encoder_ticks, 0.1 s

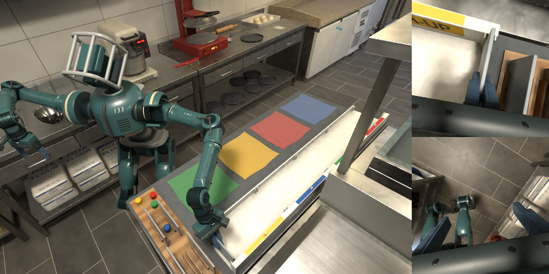R joints -6 111 22 129 -64 88 -137, 312 -323 184, 0 0 -100, 0 -100 0, 110. L joints 106 66 -120 75 -102 64 63, 541 563 56, 28 32 -90, 76 -64 1, 5. Torso joints 351. Base. Camera 890 655 876, -73 -19 -65, -18 98 -9
1977,3311,2298,3511,1316,3053,494,110,3257,2800,683,2896,885,2776,2767,5,351,0,0,2048

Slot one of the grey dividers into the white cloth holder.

1977,3311,2298,3511,1315,3052,494,110,3253,2799,683,2895,884,2773,2769,0,351,0,0,2048
